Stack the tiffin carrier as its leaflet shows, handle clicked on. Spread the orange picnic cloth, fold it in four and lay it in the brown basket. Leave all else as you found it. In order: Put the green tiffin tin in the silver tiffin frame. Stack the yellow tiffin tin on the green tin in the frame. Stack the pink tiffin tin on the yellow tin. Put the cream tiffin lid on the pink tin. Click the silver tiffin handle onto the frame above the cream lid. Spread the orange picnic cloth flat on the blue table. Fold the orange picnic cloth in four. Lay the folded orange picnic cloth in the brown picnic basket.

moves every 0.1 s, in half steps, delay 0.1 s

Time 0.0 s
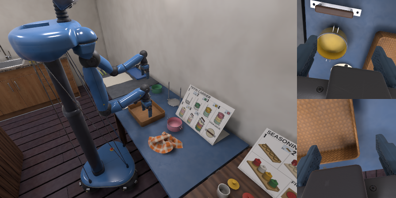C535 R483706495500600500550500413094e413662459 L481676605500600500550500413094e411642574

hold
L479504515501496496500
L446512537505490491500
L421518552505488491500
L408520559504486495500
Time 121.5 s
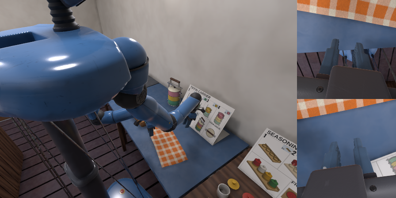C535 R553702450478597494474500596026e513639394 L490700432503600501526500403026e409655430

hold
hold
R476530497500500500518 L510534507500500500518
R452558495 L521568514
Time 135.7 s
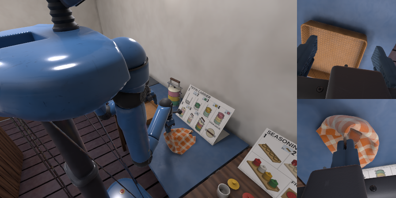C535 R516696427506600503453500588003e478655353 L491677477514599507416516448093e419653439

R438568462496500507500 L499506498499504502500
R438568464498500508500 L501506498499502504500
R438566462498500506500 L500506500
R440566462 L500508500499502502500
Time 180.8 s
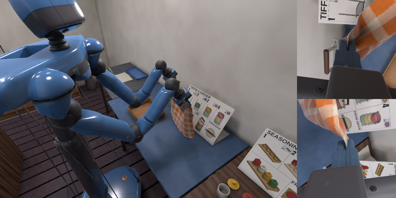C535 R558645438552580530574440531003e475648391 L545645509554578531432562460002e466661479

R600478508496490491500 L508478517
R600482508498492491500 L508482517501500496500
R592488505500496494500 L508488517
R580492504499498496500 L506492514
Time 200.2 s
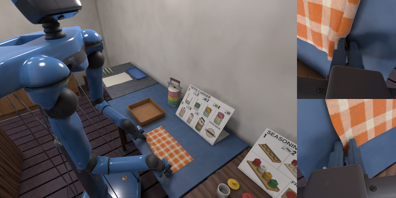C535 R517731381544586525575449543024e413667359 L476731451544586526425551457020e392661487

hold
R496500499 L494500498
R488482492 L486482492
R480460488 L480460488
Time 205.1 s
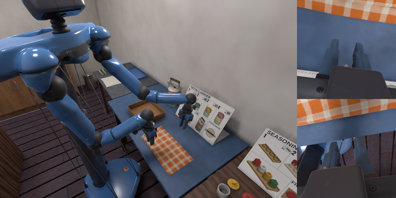C535 R490700413503600502550500413027e414664392 L545704446482598490450500587026e479644474

L433558464509500482500
L437556465509500484500
L447552468508498486500
L462548479507498490500
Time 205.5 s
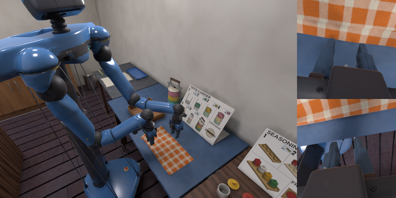C535 R489700414503600502550500413027e414664392 L531717438494600497450500587038e461655473

L477544487504500495500
L488542492
L495542496
L498534499
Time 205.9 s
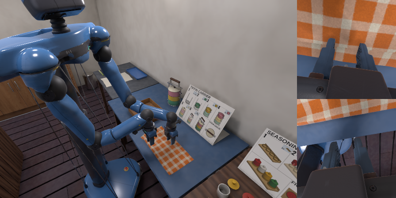C535 R490700414503600502550500413027e414664392 L525728435499600500450500586038e455658472

L498524499501500498500
L500512500
hold
hold
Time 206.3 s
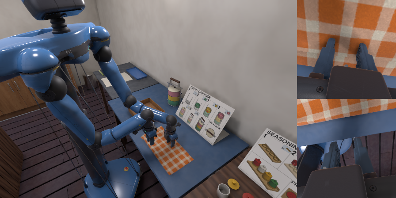C535 R490700414503600502550500413027e414664392 L525733435500600500450500586038e456658472

hold
L500504500
L500506500
hold
hold
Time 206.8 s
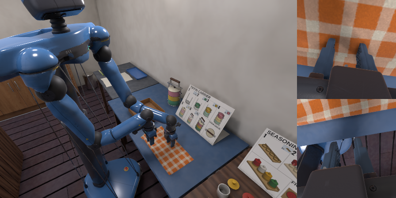C535 R489700414503600502550500413027e414664392 L525733435500600500450500586038e456658472

hold
L499506502500500500490
L501508502500500500490
L501508502499500502490
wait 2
L499508502500500500490
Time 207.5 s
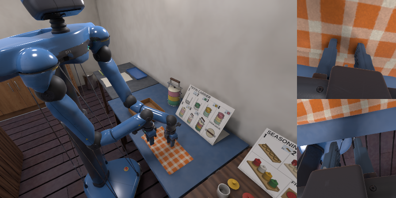C535 R489700414503600502550500413027e414664392 L525733435500600500450500586029e456658472

L499508502500500500490
L499508502500500500490
L499508502500500500490
L499508502500500500490
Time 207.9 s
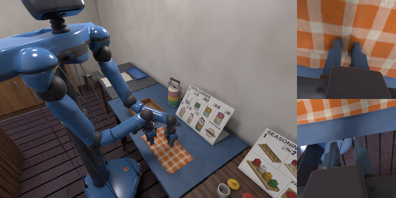C535 R489700414503600502550500413027e414664392 L525733435500600500450500586014e456658472

L499508502502500501494
L499508502502500501495
hold
hold
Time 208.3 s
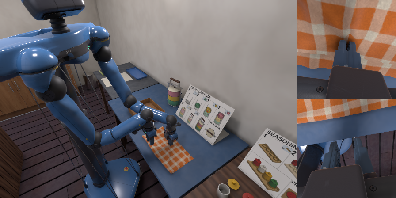C535 R489700414503600502550500413027e414664392 L525733435501600500450500586003e456658472

L499506502
L503496505499500502500
L508486509
L520484512498500499495
L527492516
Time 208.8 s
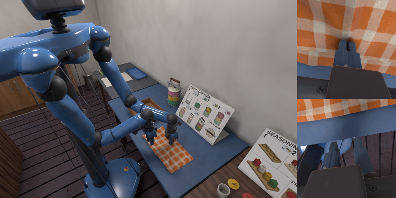C535 R490700414503600502550500413027e414664392 L527731436500600500450500586003e457657472

L521506514
L512512508
L505508504
hold
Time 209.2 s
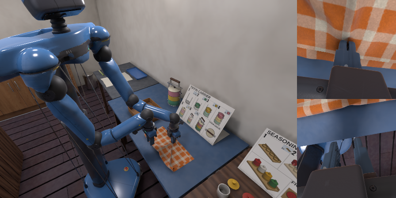C535 R490700414503600502550500413027e414664392 L531732439500600499450500586002e460656472

hold
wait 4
L500500500500500500532
hold
hold
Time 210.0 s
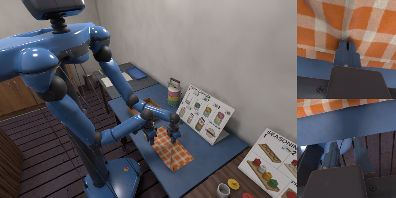C535 R490700414503600502550500413027e414664392 L531732439500600499450501586002e460656472

hold
hold
hold
hold
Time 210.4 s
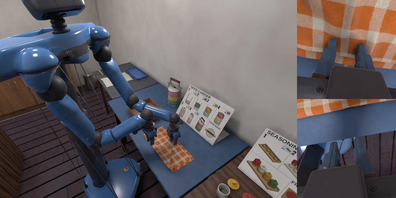C535 R490700414503600502550500413027e414664392 L531732439500600499450501586034e460656472

hold
L500486500
L500462500
L502442501
L507430504
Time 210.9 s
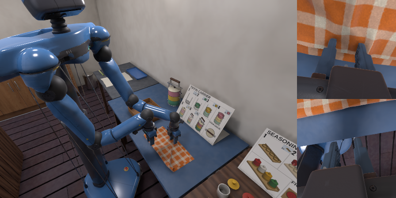C535 R490700414503600502550500413027e414664392 L531728439500600499450501586034e459656473

L521434512498500508500
L542450522493502517500
L554464528490502522500
L556472529488500521500
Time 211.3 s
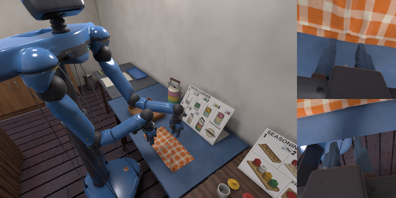C535 R489700414503600502550500413027e414664392 L536715441495600497450500587034e465654473

L547476526489500518500
L532482519492500512500
L518488511
L507494504499500502500
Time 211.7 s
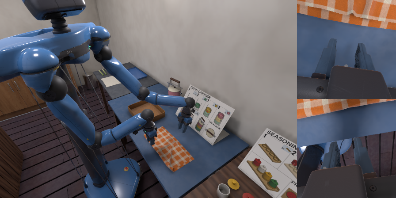C535 R490700414503600502550500413027e414664392 L546710446481598489451500587034e481643474

L500498500
hold
hold
R515526506500500500518 L487522488501500498510
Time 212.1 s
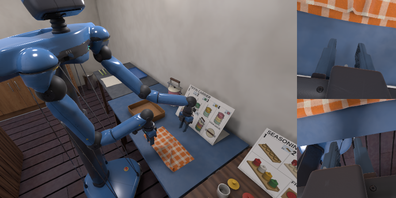C535 R489700414503600502550500413027e414664392 L547709447480597489451499587034e482641474

R528552512 L472544475
R535566516 L465554471
R539572515 L466554472
R537568515 L473550480500498500500
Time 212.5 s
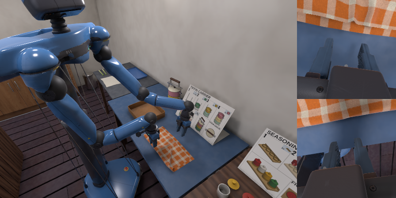C535 R496712416503600502550500413036e419663394 L541719442480597489451499587044e478645472

R530560513 L484542485
R520548510 L486540490
R511542505 L489538495
R506540502 L493532496
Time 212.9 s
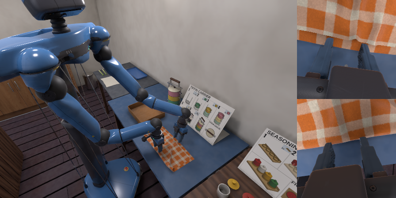C535 R501723418503600502550500413045e423661395 L537728439480597489450499586044e477645471

R502538501 L495522496
R502530501 L497512497
R502522501
R500512500
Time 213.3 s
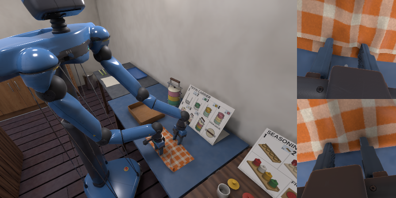C535 R502732419503600502550500413045e425660396 L536732438481598489450500586044e479643470

hold
hold
R500504500500500500490 L498506501500500500490
R498504499500500500490 L499506502500500500490
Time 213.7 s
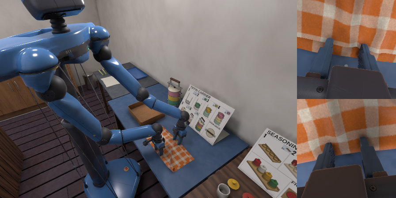C535 R502733419503600502550500413045e425660396 L536732438481598489450500586044e479643470

R499504498499500502490 L499506502499500502490
R501504498499500502490 L499506502499500502490
R501504498500500500490 L499506502500500500490
R500504500500500500490 L499506502500500500490
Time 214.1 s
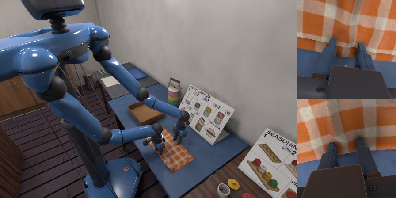C535 R502733419503600502550500413030e425660396 L537732438481598489450500586034e479643470

R498504499500500500490 L499506502500500500490
R498504499499500502490 L499506502500500500490
R501504498499500502492 L499506502500502500490
R501504498500500500495 L499506502499502502490
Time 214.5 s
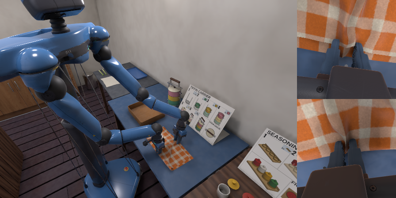C535 R502733419503600502550500413011e425660396 L537732438481598489450500586025e479643470

L499506502501500502492
L499506502502500501492
L499506502500500500492
R498504499499500502500
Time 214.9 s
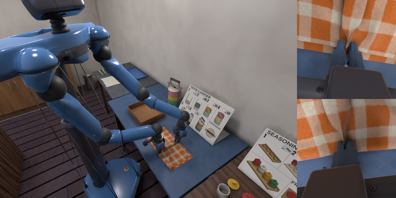C535 R502733419504600502550500413003e425660395 L537732438481597489450500587006e479643470

hold
hold
hold
R498482499 L498484501
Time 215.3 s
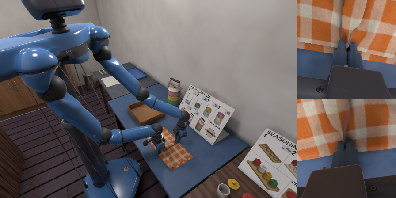C535 R502733419504600502550500413003e425660396 L537732438480597488450500587006e479643470

R498456499 L498460501
R502426501 L498430499501500498495
R499408502 L498408499
R499400502 L498400501
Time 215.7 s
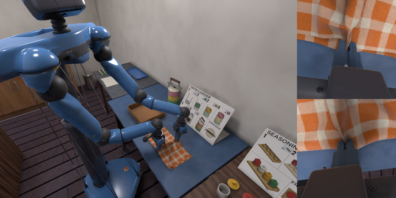C535 R502718419503600502550500413003e424661395 L536718438481598489450501587005e473648472

R502400501 L498400501
R508400502498496501500 L501402504499496502500
R513402504498494499500 L506402508498494499500
R520402504499490489500 L511400512492490485500
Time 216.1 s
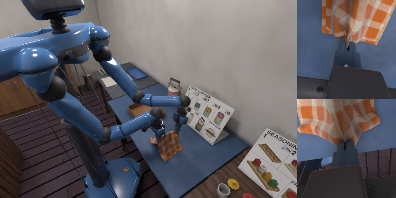C535 R503699419504600501552499414003e426660396 L536699439482598488448501586003e472649472

R526402505500486479500 L516400517485486471500
R533404509499482475500 L517404528485482466500
R542412512495474474500 L521410537483474470500
R562438518489462487500 L527434551486462484500
